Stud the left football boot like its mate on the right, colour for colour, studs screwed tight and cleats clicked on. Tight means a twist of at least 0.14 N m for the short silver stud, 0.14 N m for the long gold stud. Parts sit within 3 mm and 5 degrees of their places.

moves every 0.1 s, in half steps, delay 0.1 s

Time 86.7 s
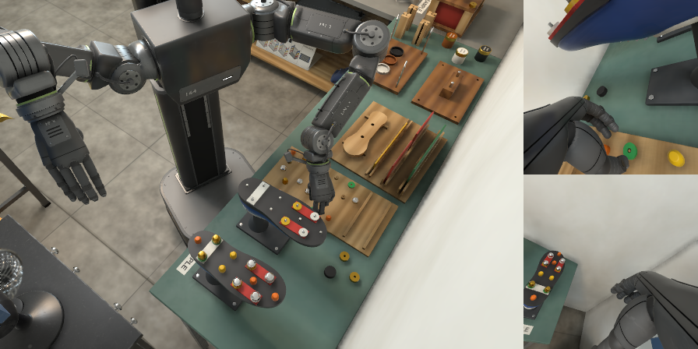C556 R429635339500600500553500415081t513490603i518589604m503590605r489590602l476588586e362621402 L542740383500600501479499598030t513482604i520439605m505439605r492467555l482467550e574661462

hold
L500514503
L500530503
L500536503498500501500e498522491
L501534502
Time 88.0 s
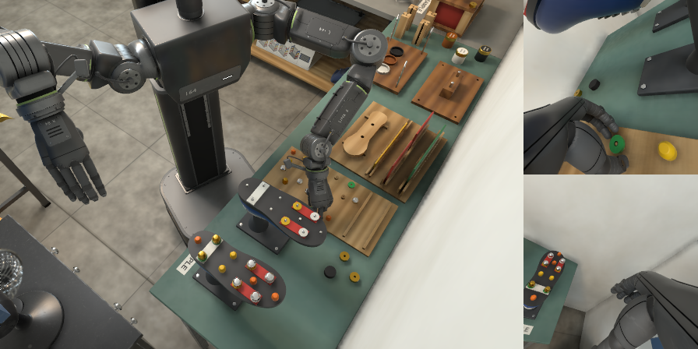C556 R429635339500600500553500415081t513490603i518589604m503590605r489590602l476588586e362620402 L542748383500600500479500598028t513481604i520440605m505441605r492467555l482467550e574666461

Lt500496500i500504500m500505500
Lt500497500i500504500m500505500
Lt500497500i500504500m500505500
Lt500497500i500504500m500506499
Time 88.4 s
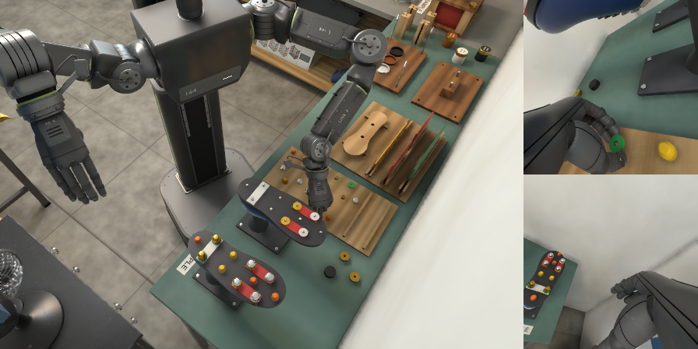C556 R429635339500600500553500415081t513490603i518589604m503590605r489590602l476588586e362620402 L542748383500600500479500598018t513477604i520446605m505447606r492467555l482467550e574666461

Lt500501500i500505500m500501499
Lt500498500i499501500m500501500
Lt500495499m500501499r500499498l500500499
Lm500503499r500500498l500500498
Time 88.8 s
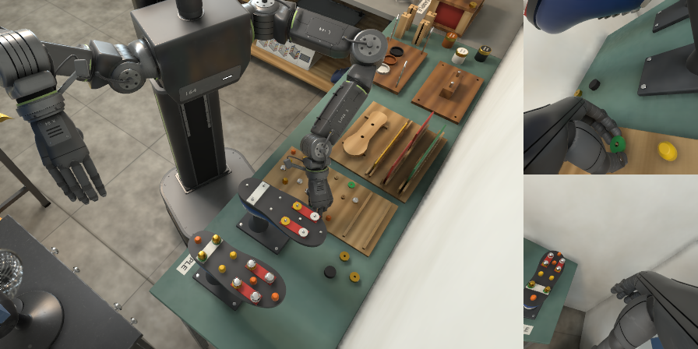C556 R429635339500600500553500415081t513490603i518589604m503590605r489590602l476588586e362620402 L542748383500600500479500598017t513478605i520448606m505449605r492467555l482467550e574666461

Li500502499r500500498
Lr500500498l500500498
hold
hold
